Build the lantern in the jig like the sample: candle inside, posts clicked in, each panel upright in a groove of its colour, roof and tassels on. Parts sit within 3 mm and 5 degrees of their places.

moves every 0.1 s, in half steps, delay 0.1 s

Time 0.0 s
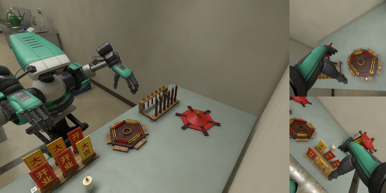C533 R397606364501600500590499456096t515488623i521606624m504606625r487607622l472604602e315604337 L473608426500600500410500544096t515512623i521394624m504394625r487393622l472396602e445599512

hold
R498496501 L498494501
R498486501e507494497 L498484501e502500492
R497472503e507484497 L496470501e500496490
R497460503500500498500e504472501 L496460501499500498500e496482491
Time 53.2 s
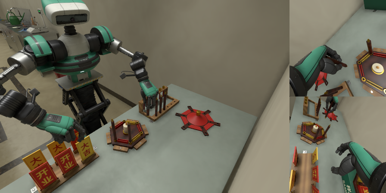C533 R428615348500600499598500521052t515513624i524580625m506581625r490540566l478539559e338582385 L502628412500600501440499580006t515464624i523444625m506442625r490457556l478458551e491599517

L470568454498504500500
L482554473498502500500
L492536490
L499520498
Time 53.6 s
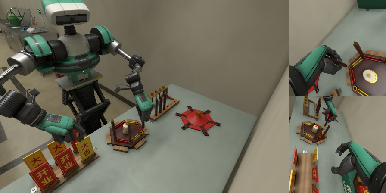C533 R428615348500600499598500521052t515513624i524580625m506581625r490540566l478539559e338582385 L496641404500600501443499582006t515464624i523444625m506442625r490457556l478458551e486603509

L500510500
hold
hold
hold
L492506506499500498500
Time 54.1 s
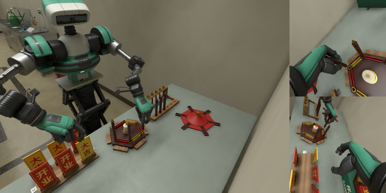C533 R428615348500600499598500521052t515513624i524580625m506581625r490540566l478539559e338582385 L496643404500600500443500582006t515464624i523444625m506442625r490457556l478458551e485605509

L484512508497500495500
L484514508497502495500
L491512504497500495500
L496510501t499482493
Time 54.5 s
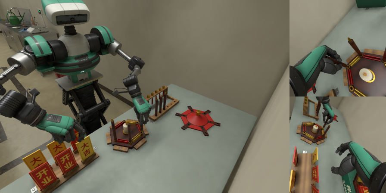C533 R428615348500600499598500521052t515513624i524580625m506581625r490540566l478539559e338582385 L494645405503600499443502582006t515464624i523444625m506442625r490457556l478458551e485606511

L498508500500500500500
L500506500
hold
L500504502
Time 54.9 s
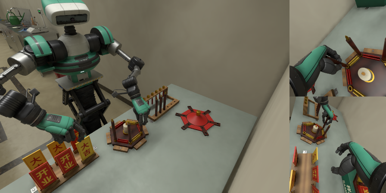C533 R428615348500600499598500521052t515513624i524580625m506581625r490540566l478539559e338582385 L493647405503600498443503582006t514464624i523444625m506441625r490457556l478458551e484607511

L500506502
L500508500
L500510500
hold
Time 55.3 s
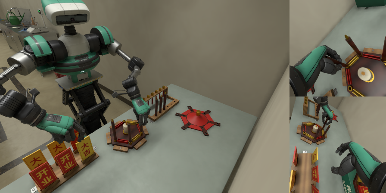C533 R428615348500600499598500521052t515513624i524580625m506581625r490540566l478539559e338582385 L493648405504600498443504582006t514464624i523444625m506441625r490457556l478458551e484608511

L501510502
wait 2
L500502500
L500494500
L500486500
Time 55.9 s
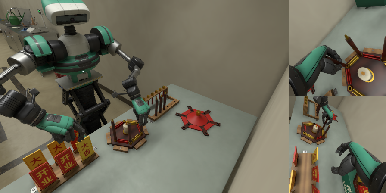C533 R428615348500600499598500521052t515513624i524580625m506581625r490540566l478539559e338582385 L493647405503600498443503582006t514464624i523444625m506441625r490457556l478458551e484608511

L502476500t502482493
L508478500
L515484499500502500500
L511492498
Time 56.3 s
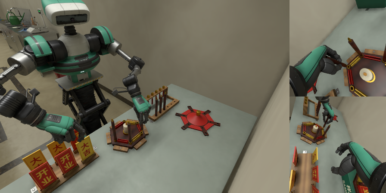C533 R428615348500600499598500521052t515513624i524580625m506581625r490540566l478539559e338582385 L494644405503600498443503582006t514464624i523444625m506441625r490457556l478458551e485606511

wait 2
L500500500
hold
L494506501
L487512501
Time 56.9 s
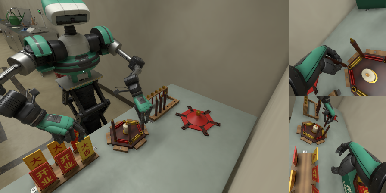C533 R428615348500600499598500521052t515513624i524580625m506581625r490540566l478539559e338582385 L495643404503600498444503583006t514464624i523444625m506441625r490457556l478458551e485606511

L489514502500500502500
L494512501
L498510501
L500508502
